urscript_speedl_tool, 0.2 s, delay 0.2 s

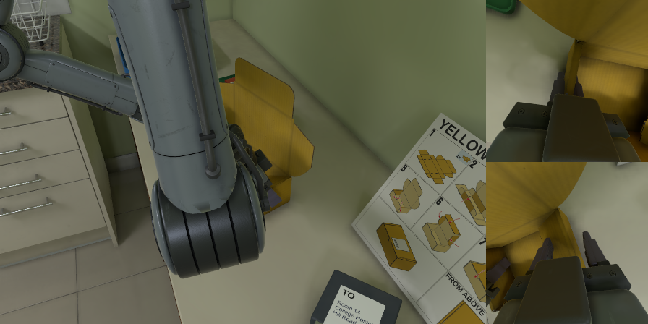R 47 591 632, 43 85 32, 42 13 -90, 60. L -78 639 820, 36 90 26, 59 0 -81, 13. Base. Camera 1461, -1 63 78, 100 1 0

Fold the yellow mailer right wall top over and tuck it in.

speedl(in_tool([-0.016, 0.012, 0.083, -0.12, -0.27, -0.42]), a=5) # right
rq_move(92) # right
speedl(in_tool([0.000, 0.000, 0.000, 0.00, 0.00, 0.00]), a=5) # left
rq_move(237) # left
set_base([0.000, 0.000, 0.00])
